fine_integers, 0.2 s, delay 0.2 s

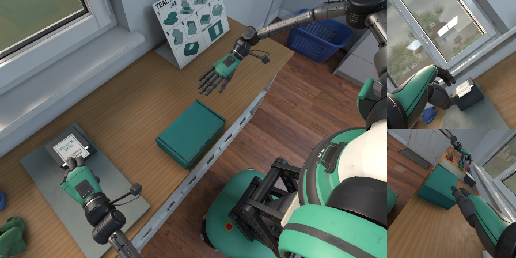R 495 -185 879, 3 18 -98, 18 97 18, 29, tips 56 104 74, 27 143 96, 4 153 102, -17 145 97, -40 123 85. L 612 387 926, 71 -10 -70, -69 9 -72, 30, tips 15 -24 124, 24 -69 125, 6 -69 125, -10 -40 66, -22 -39 59. Base. Camera 248 317 1545, 27 -37 -89, -77 -64 3
49539,-18451,87911,2819,31069,2831,2921,5584,10382,7419,2696,14310,9647,414,15296,10234,-1736,14512,9748,-3997,12276,8505,61169,38665,92578,-16498,18864,-8009,2980,1522,-2442,12409,2359,-6934,12543,634,-6909,12513,-1019,-4043,6568,-2171,-3936,5919,0,0,0

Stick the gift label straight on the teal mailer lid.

49558,-18451,87915,2825,31070,2827,2943,5584,10380,7421,2700,14311,9644,414,15306,10223,-1732,14522,9737,-3957,12275,8470,64459,38785,87205,-15454,17327,-9462,3010,1453,-2464,12402,2357,-6933,12545,633,-6923,12518,-1022,-4044,6577,-2144,-3937,5924,1,5,0
